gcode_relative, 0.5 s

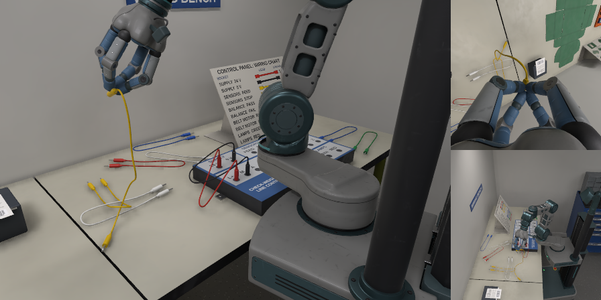R 478 177 1159, 35 40 -85, 85 25 46, 5, tips 0 -15 155, 12 0 155, 0 9 153, -8 0 153. Base. Camera -93 601 1317, 53 -75 -41, -82 -58 0

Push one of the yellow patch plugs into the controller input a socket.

G91 G1 X25.2 Y-20.2 Z35.6 A13.8 B11.3 C-33.4 S0.0
